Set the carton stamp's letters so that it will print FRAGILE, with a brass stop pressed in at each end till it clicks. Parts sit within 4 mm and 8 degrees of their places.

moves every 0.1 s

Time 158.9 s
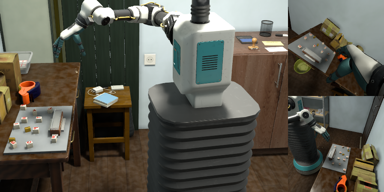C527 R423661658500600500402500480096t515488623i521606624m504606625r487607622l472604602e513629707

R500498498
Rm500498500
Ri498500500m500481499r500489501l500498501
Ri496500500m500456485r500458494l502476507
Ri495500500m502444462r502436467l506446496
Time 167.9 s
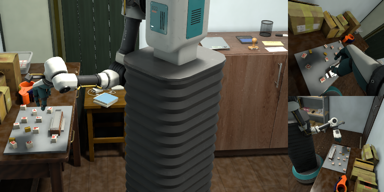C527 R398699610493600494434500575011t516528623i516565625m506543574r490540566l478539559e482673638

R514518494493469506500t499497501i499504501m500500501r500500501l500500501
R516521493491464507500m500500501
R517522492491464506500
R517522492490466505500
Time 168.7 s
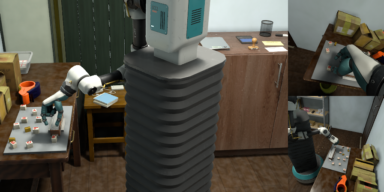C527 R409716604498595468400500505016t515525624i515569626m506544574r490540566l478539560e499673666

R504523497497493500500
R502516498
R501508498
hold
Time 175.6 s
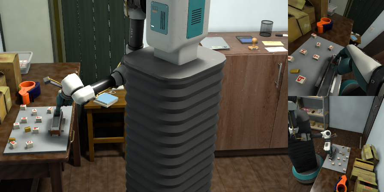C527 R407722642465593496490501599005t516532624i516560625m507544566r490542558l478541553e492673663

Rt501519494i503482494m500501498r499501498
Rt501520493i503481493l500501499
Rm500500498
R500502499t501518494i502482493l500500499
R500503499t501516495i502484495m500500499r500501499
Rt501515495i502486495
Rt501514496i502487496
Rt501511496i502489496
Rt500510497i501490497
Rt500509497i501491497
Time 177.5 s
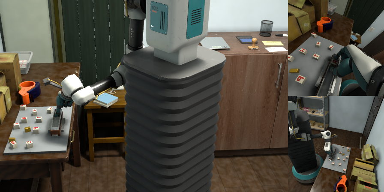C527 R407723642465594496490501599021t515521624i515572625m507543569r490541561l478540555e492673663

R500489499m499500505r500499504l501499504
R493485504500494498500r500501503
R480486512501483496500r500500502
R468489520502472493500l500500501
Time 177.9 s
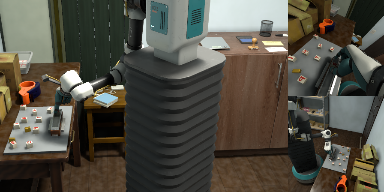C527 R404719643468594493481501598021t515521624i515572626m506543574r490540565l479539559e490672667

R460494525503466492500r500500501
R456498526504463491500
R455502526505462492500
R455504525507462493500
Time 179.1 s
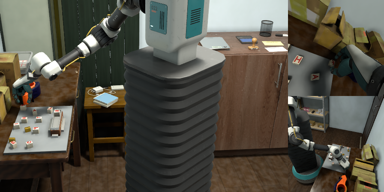C527 R360724669501600500400501508021t515521624i515572626m506543574r490540566l478539560e457649694

hold
hold
hold
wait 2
R502499499
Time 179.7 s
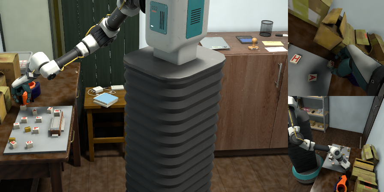C527 R359724669501600501400501505021t515521624i515572626m506543574r490540566l478539560e456649693

hold
hold
hold
R501502499500501501500
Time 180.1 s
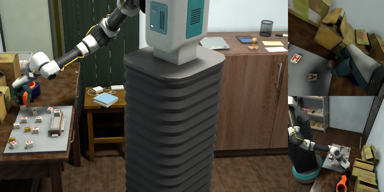C527 R359725669501600501400501505021t515521624i515572626m506543574r490540566l478539560e456649693

R500506499
R500510499
R499511499500501500500
R501511499
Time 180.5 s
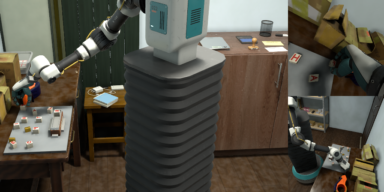C527 R359729669500600500400500506021t515521624i515572626m506543574r490540566l478539560e457652690

R501507499
R501503499
hold
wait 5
R500498500
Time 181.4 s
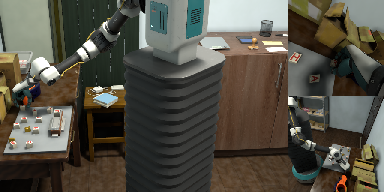C527 R359731669500600500400500507021t515521624i515572626m506543574r490540566l478539560e457653688

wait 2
R501498499
hold
Rt500504500i500494500
hold
Rt500504500i500494500
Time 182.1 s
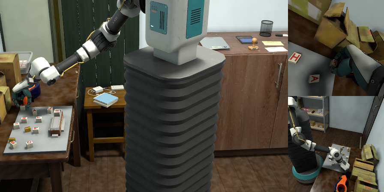C527 R359731669500600500400500507017t515524624i515569626m506543574r490540566l478539560e457653688

Rt500503500i500495499
Rt500503501i500496500
Rt500503500
Rt499500500i500499500
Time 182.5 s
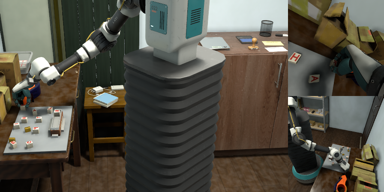C527 R359731669500600500400500507012t516527625i515564626m506543574r490540566l478539560e457653688

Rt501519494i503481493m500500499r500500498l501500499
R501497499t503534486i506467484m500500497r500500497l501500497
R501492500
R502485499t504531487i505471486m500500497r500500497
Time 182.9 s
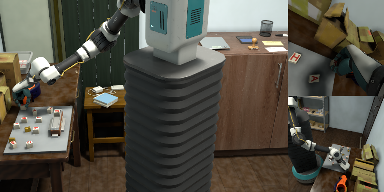C527 R359730669500600500400500507008t515529624i516562625m506543572r490540564l479539557e457653689

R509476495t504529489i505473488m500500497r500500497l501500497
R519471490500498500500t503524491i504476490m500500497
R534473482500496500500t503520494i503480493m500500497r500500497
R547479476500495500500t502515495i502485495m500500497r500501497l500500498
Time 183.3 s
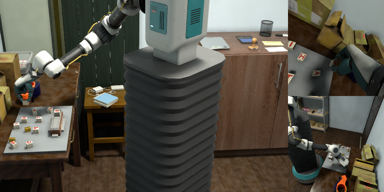C527 R365721666499600501400499504008t515529624i516562625m506543568r490540561l479539555e459646700

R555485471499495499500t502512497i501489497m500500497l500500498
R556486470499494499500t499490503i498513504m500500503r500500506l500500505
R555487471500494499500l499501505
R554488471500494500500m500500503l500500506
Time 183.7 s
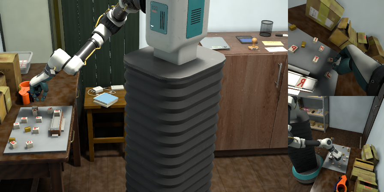C527 R386715656499600500400499497003t516533623i516560625m506543569r490540564l479539557e466639710

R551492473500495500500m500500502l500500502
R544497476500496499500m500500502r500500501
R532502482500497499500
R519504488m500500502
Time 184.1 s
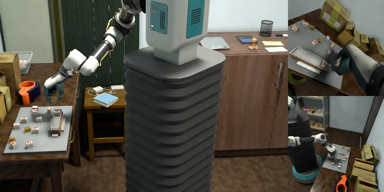C527 R404714648500600500400500492008t515530624i515563625m506543572r490540566l479539559e478644710

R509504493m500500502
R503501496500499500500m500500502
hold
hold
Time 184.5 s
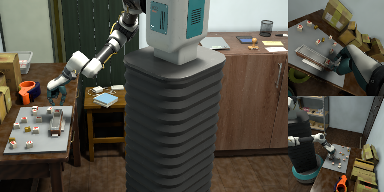C527 R406715646499600500400499490008t515530624i515564625m506543574r490540566l479539559e481647709

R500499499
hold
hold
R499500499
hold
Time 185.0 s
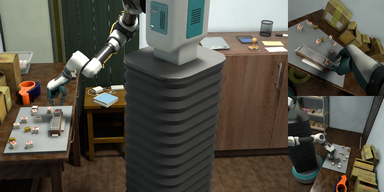C527 R406715647500600500400500490009t515530624i515564625m506543574r490540566l479539559e481646709

hold
hold
R495499502500501500500t500494500i500506500
R488500506500502500500t500492500i500508500
R475500515500504500500t500493500
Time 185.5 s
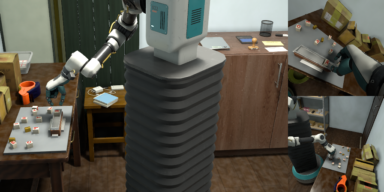C527 R404715648500600500400500492015t515526624i516568625m506543574r490540566l479539559e479645709

R464501522500505499500
R455504527500506499500t500499500
R451508530501507500500
R453511529501507500500
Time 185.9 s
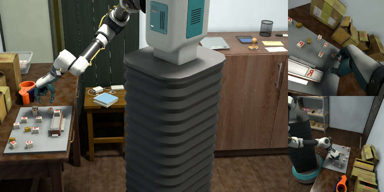C527 R388717657501600500400501499020t515522624i515571625m506543574r490540566l479539559e467640710

R458512525500507500500
R469509518500505500500
R480506512500503501500
R491502505
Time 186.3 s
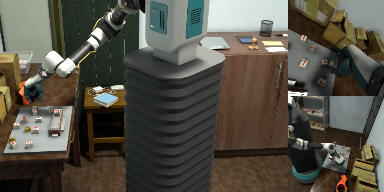C527 R375722665501600499400501506020t515522624i515571625m506543574r490540566l479539559e463643704

hold
hold
hold
hold
R501502500501501500500
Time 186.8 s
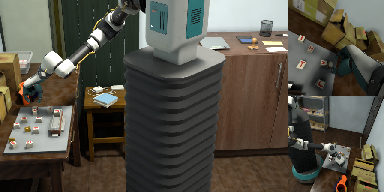C527 R374722666500600500400500506020t515522624i515571625m506543574r490540566l479539559e463644704

R501506500
R501512499501501500500
R501514499
R500514499
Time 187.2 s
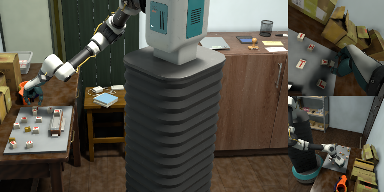C527 R374726666500600500400500507020t515522624i515571625m506543574r490540566l479539559e465648700

R500512500
R500509499
R501506499
R501502499
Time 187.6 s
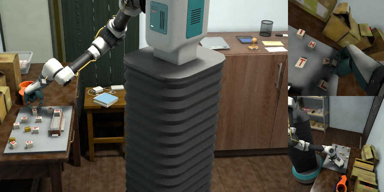C527 R374731666500600501400500507020t515522624i515571625m506543574r490540566l479539559e466652697

hold
hold
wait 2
R500498499500501500500
hold
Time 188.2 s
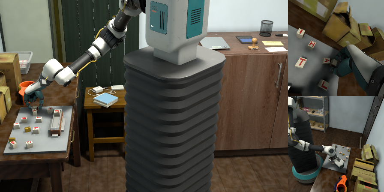C527 R374731666500600500400500508020t515522624i515571625m506543574r490540566l479539559e466652697

hold
hold
Rt500505500i500495500
hold
Rt500505500
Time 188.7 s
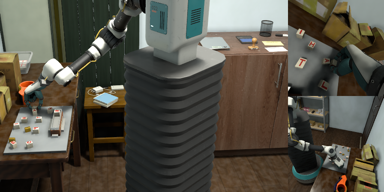C527 R374731666500600500400500508014t515526624i516568625m506543574r490540566l479539559e466652697

Rt500504500i500495500
Rt500504500
Rt500505499i500494499
Rt502525491i504475490m500500498r500501498l500500498
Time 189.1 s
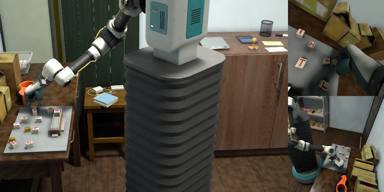C527 R374731666500600500400500508010t515529624i515565626m506543574r490540566l479539559e466652697

Rt505540480i508461478m500500497r500500497
R501495499i507462479m500500497l501500497
R501489499t505537483i506464481m500500497r500500497
R495482498500496500500t504534485i506466483m500500497r500500497l501501498
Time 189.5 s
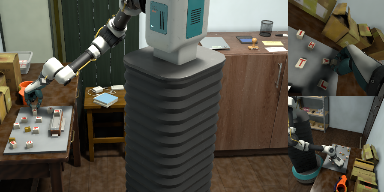C527 R374729666500600500400500508007t515531624i516563625m506543570r490540562l479539556e466651698

R484480496500489500500t503529487i505470486m500500497r500500497l501501498
R475484494500484500500t503524491i504476490m500500497r500500497l500500498
R472494494500483500500t502517494i502482494m500500497r500500497l500500498
R478504495500486500500t502514496i500485495m500500497l500500498
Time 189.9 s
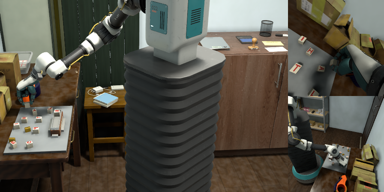C527 R365725664501600500401501488008t514531624i518564625m506543566r491540559l479540554e460647698

R486509496500491501500t503513496i499486495m500500497r500501498l500501498
R495510497500495501500i501486496l500501498
R499508498t503513496i502487496m500501498r499501498
R501506499t502518494i502482494r499501499l500501499
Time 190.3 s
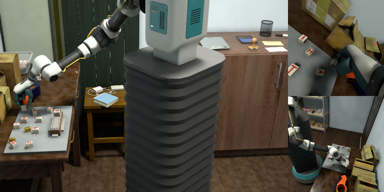C527 R362729663500600500402500482009t516530624i515564625m507544563r490541557l478541552e458651693

R501505499t502520493i504479492
R501504499t502522493i504478492r500502499
Rm500501500
R501500500t502524492i503476491
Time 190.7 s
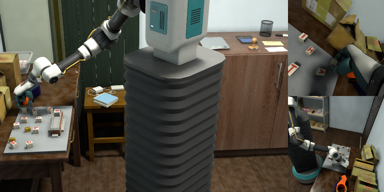C527 R362731663500600500402500482009t516531624i516564625m507545563r490543556l478542551e458652691

hold
R501499499t502522492i504477491
Rt501519493i504479492
Rt501517495i503482494
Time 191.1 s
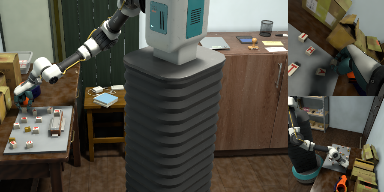C527 R362731663500600500402500482009t516531624i516564625m507545563r490543556l478542551e458652691

Rt500512497i501487496
Rt500504499i500496499
Rt500499500i500501500
Rt500498500i500503500
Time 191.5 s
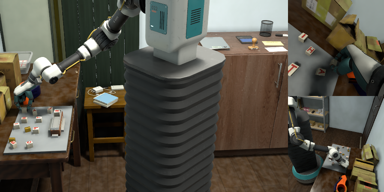C527 R362731663500600500402500482012t516529624i515565625m507545563r490543556l478542551e458652691

Rt500496500i500505500
Rt500493500i500507500m500498503r500498504l501498502
Rt500494500i500505500m500500506r500499504l501497503
Rt500497500i500502500m500500506r500498507l500499504
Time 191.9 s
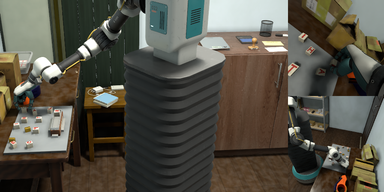C527 R362731663500600500402500482021t515522624i515572625m507544567r490541559l479539553e458652691

Rm500500506l500499503
R501494499m500499505r500499505
R501489499r500500502l500500502
R501483499r500500502l500500502
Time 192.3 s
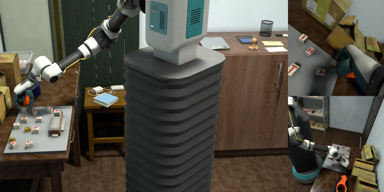C527 R363729663500600500402500482020t515522624i515572625m507544573r490540565l478539556e458651692

R500480500m500500502
R501480500r500500501l500500502
R500483500
R501489499l501500502
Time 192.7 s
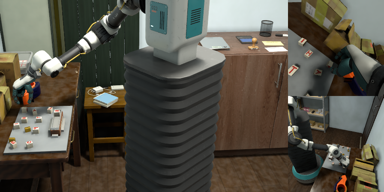C527 R362722664500600500402500482020t515522624i515572625m507543574r490540566l478539559e457646697

hold
hold
hold
R501499499499503500500t500505499i501495499
R501499500497507499500t501518496i502483496m500500498r500500498l500500498
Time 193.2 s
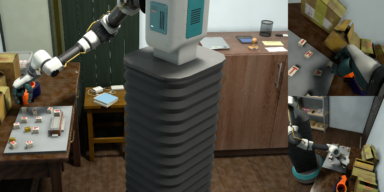C527 R363722663500600499401500484016t516525624i516569625m507544574r490540566l479539560e457646698

R502499501493515499500t500509498i501492498m500500499r500500499l500500499
R503499501490521500500t501519494i502482494m500500497r500500498l500500498
R505500502486527501500t499490503i498509503m499500501r500500502l500500501
R506501502485530502500t499489503
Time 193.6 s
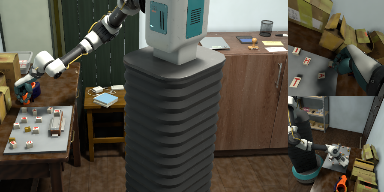C527 R363722664498599485401500513002t516535622i516559623m506543573r490540565l479539558e458646699

R506501502484532503500i498514504r500500502
R506501501484532505500m500500501
R506501501485533507500
R508502501486534509500
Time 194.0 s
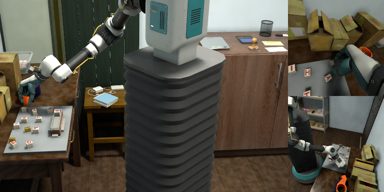C527 R365723664481593470415500553016t515525624i515569626m506544574r490540566l479539559e463649699

R507502499486534511500
R508502499487535513500
R507502498489535514500
R507502498490535515500
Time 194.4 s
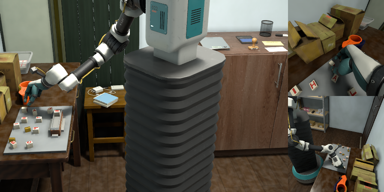C527 R367724664452583470448500585016t515525624i515569626m506544574r490540566l479539559e470657693

R506503497493531515500
R505503498495527513500
R504504498497519509500
R502505498498512506500
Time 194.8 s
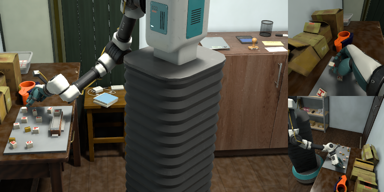C527 R368725664433572484477500597016t515525624i515569626m506544574r490540566l479539559e473665681

hold
R500501499500502501500
R501499500
hold
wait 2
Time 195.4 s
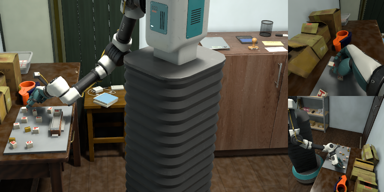C527 R368726664431571486480500598016t515525624i515569626m506544574r490540566l479539559e473666679

R498501498500501500500
R496504498
R494508497500502500500
R493510497
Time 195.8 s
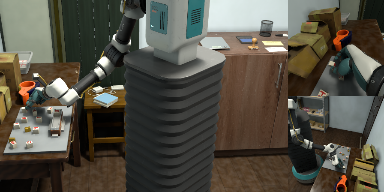C527 R367728664431571487481501598016t515525624i515569626m506544574r490540566l479539559e472666676

R492511497
R493509498
R495506498
R497504499
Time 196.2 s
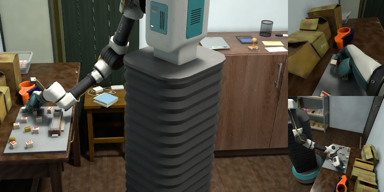C527 R364732663431571487482500598016t515525624i515569626m506544574r490540566l479539559e469667671

hold
hold
hold
Rt500506500i500494500
hold
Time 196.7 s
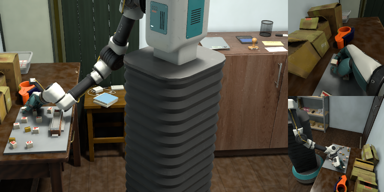C527 R363733663431571487482501598015t515526624i515568626m506544574r490540566l479539559e469667670

Ri500494500
hold
Rt501513496i502486495m500500499r500500499l500500499
Rt500503500i500498500m501500500l500500501
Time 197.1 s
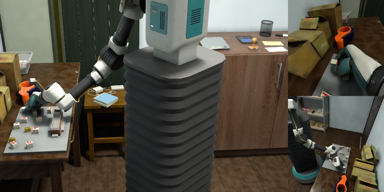C527 R363733663431571487482501598006t515531624i515561625m506544574r490540566l479539559e469667670

Rt501513496i502486495m500500498r500500498l500500499
Rt503527489i505473488m500500497r500500497l501500497
Rt504534484i507466482l501500497
R500493499t504529487i506470486m500500497r500500497l501501497
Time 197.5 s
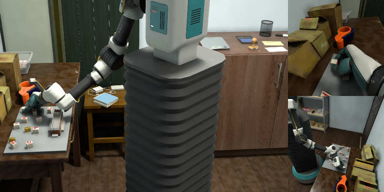C527 R363733663431571487482501598003t515534624i516560625m506544571r490540563l479539557e469667670

R500487499t503526489i505472487m500500497r500500497l501500498
R500477499501497497500t502522491i504476490m500500497l500500498
R500473498502493493500t502517494i503481493m500500497r500500497l500500498
R499477497504487487500t501512496i501485495m500500497l500500498
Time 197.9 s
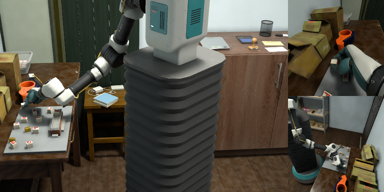C527 R363726663434574485478500598003t514534624i518560625m506544568r491540560l479539554e469666676

R498488496505483482500t502508497i499489496m500500497r500501497l500501498
R497494495507480479500t502506499i501492498m500500497l500501498
R497496494509479478500t502505499i501494498
R497496493511478479500t502510497i502490497m500501498r499501499l500501499
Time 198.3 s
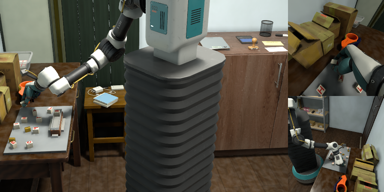C527 R363724662459589480456500590006t515531624i516560625m507544565r491541557l479541552e465662682

R497497493512478480500t502514496i502488496
R497497493514478481500t502513496r499501499
R498498493515479482500t502514496i502486496r500501499
R498498492516479483500i502486495m500500499
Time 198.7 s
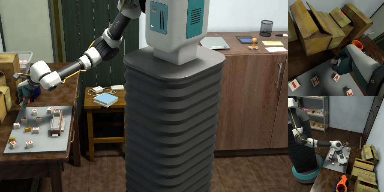C527 R363724659488599489432500573005t516532624i516560625m507545563r490542556l478541552e459660679

R499498491517479484500r500501499
R499498491519478485500t501512497i502488496l500501499
R500499491520479486500t500510497i501491497
R500499491521479488500t500509497i501492497
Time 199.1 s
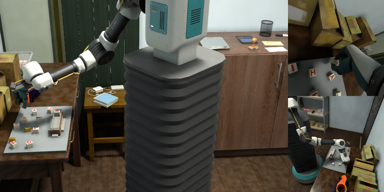C527 R363724657508599512414500552006t516532624i516560625m507545563r490543556l478542551e455661669

R500499490521479490500t500508498i501493498
R501500491522478491500t501507498
R502500491522478493500t502511497i502489497m500500501r500500501l501499501
R502500491523479494500t501514496i502486495
